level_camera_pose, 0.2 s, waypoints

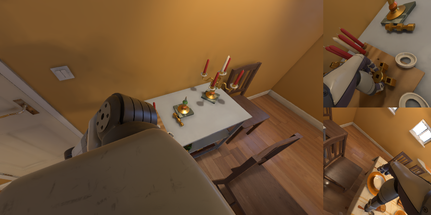R 557 279 -260, 0 100 0, 92 0 40, 96, tips 15 -12 123, 21 106 124, 4 106 125, -13 107 122, -28 104 102. L -31 778 389, 0 100 0, -4 0 -100, 18, tips 15 -24 124, 16 -69 125, 7 -44 71, -10 -40 63, -21 -39 57. Base. Head 66 50. Camera 1600, 0 77 64, 100 0 0
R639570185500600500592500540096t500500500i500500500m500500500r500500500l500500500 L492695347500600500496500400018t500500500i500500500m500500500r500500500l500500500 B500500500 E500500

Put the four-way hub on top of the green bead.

L494687350500600500495500400003t502480495i502520495m500500497r500500497l501500498
